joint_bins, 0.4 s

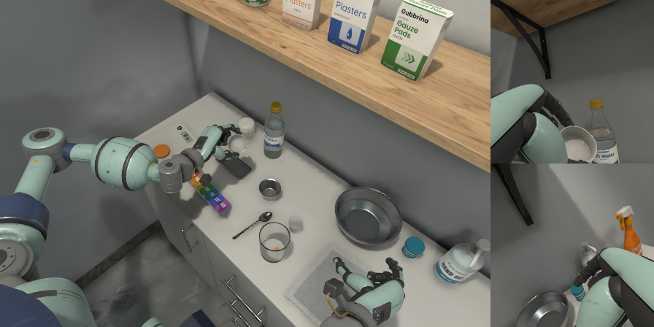R joints 38 31 -20 138 18 -101 102, 539 -173 1059, 58 58 -58, 71 -71 0, 57, tips 15 -3 124, 15 96 125, 6 43 74, -10 40 66. L joints 71 63 -81 127 -3 -73 116, 610 265 1001, 73 -15 -67, -64 -48 -60, 27, tips 17 -20 124, 17 -79 125, 6 -45 63, -10 -43 56. Torso joints 348. Camera 226 -186 1647, 43 46 -78, 71 -70 -2

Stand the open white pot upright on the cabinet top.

128 128 128 128 128 128 128 152 128 128 128 128 128 128 128 128 128 128 128 128 120 142 150 79 192 148 185 30 128 128 128 128 128 128 128 128 128 128 128 128 128
